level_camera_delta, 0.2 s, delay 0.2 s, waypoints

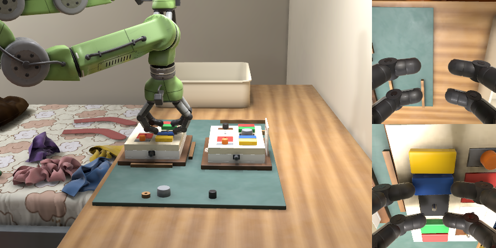R -55 359 1232, 2 98 20, -100 0 9, 35, tips 18 -26 132, 18 25 132, -18 17 130, -18 -17 129. L -66 171 1577, 0 100 0, 10 0 99, 26, tips 18 21 131, 18 -21 131, -18 -20 130, -18 21 131. Base. Camera 430, 0 27 96, 100 2 0

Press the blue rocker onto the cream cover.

R499508500501500500485t500505498i500491497m500499499r500501500 L500500499501500500499i500500500m500500500r500500500 B500500500
